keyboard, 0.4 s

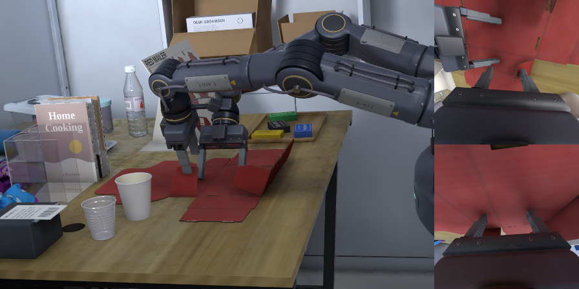R -44 528 1663, -16 81 -56, 96 0 -28, 89. L -108 468 1617, 10 93 36, -26 37 -89, 60. Base. Camera 1296, -3 26 96, 100 10 0

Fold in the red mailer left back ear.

L> d3 f33 w12 i6 l2 x20
